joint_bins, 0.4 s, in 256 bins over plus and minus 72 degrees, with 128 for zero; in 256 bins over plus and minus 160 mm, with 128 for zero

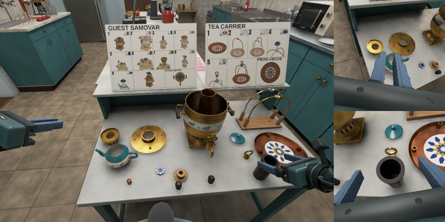R joints -23 25 29 122 -128 62 -24, 400 -388 867, 75 17 -64, 23 -97 1, 102. L joints -8 54 24 136 -111 69 3, 423 294 1048, 72 -38 -58, -46 -89 0, 14. Torso joints 408. Base. Camera 114 -3 1345, 76 -2 -64, -3 -100 0

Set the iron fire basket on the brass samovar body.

130 127 124 124 126 126 127 190 128 128 128 128 128 128 128 32 128 128 128 128
